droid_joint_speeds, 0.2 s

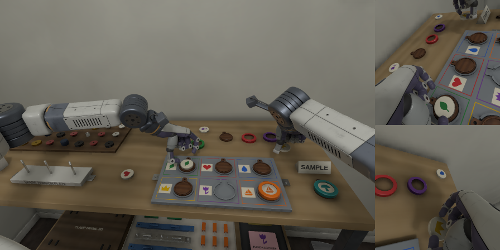R joints 91 56 -88 92 58 -74 69, 654 -353 49, 4 5 -100, 88 -47 1, 22, tips 17 21 107, 17 72 108, 7 44 66, -10 42 59, -22 40 54. L joints 91 25 -91 96 78 -51 49, 553 -64 44, -17 -26 -95, -83 55 0, 34, tips 15 -13 111, 15 -81 112, 6 -44 69, -9 -41 61, -21 -40 54. Torso joints 569. Base. Camera 80 -226 458, 82 26 -51, 26 -96 -7

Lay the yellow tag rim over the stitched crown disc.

[0.08, 0.23, -0.04, 0.49, 0.46, 0.44, -0.88, 0.93, 0.000, 0.000, 0.000, 0.000, 0.000, 0.000, 0.000, 0.000, 0.000, 0.000, 0.000, 0.000, 0.000, 0.000, 0.000, 0.08, 0.02, -0.02, -0.09, -0.26, -0.12, 0.47, 0.62, 0.000, 0.000, 0.000, 0.000, 0.000, 0.000, 0.000, -0.003, 0.011, -0.005, -0.003, 0.009, 0.000, 0.005, 0.006, -0.020, 0.000, 0.000, 0.00]
